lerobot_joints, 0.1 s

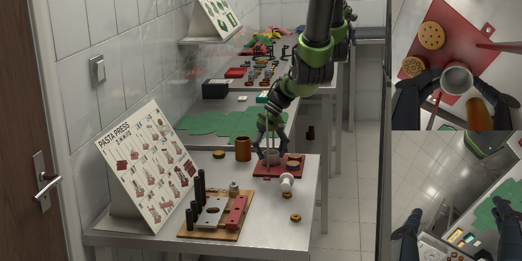R joints 85 11 115 -29 -96 -141, 66 -680 1109, 0 0 -100, 70 71 0, 126, tips 0 -75 146, 12 74 147, -12 74 147. L joints -72 20 53 -39 -85 -70, 286 -200 828, -1 0 -100, 86 51 -1, 51, tips 0 35 145, 12 -33 147, -12 -32 147. Torso joints 787. Base. Camera 37 1556 1522, 26 -91 -32, -96 -26 -7
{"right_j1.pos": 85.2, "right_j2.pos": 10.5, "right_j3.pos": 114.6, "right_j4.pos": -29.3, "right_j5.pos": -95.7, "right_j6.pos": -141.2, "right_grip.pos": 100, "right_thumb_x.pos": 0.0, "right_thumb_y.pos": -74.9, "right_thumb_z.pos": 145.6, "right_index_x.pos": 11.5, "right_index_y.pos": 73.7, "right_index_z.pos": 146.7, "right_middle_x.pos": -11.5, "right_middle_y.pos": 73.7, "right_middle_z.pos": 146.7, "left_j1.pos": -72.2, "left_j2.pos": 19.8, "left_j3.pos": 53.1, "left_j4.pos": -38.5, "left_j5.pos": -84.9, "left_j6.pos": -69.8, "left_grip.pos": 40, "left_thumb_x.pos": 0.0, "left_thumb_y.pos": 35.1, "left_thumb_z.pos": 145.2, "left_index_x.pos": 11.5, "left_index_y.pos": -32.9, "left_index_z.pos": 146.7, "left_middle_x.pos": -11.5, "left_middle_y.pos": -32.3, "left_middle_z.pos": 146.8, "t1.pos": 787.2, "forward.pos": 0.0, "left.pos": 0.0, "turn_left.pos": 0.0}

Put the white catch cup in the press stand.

{"right_j1.pos": 85.2, "right_j2.pos": 10.5, "right_j3.pos": 114.6, "right_j4.pos": -29.3, "right_j5.pos": -95.7, "right_j6.pos": -141.2, "right_grip.pos": 100, "right_thumb_x.pos": 0.0, "right_thumb_y.pos": -74.8, "right_thumb_z.pos": 145.6, "right_index_x.pos": 11.5, "right_index_y.pos": 73.6, "right_index_z.pos": 146.8, "right_middle_x.pos": -11.5, "right_middle_y.pos": 73.6, "right_middle_z.pos": 146.8, "left_j1.pos": -72.2, "left_j2.pos": 20.4, "left_j3.pos": 50.9, "left_j4.pos": -38.6, "left_j5.pos": -83.6, "left_j6.pos": -68.9, "left_grip.pos": 28, "left_thumb_x.pos": 0.0, "left_thumb_y.pos": 27.0, "left_thumb_z.pos": 144.1, "left_index_x.pos": 11.5, "left_index_y.pos": -25.3, "left_index_z.pos": 145.6, "left_middle_x.pos": -11.5, "left_middle_y.pos": -24.8, "left_middle_z.pos": 145.7, "t1.pos": 787.2, "forward.pos": -0.2, "left.pos": -0.1, "turn_left.pos": 0.0}
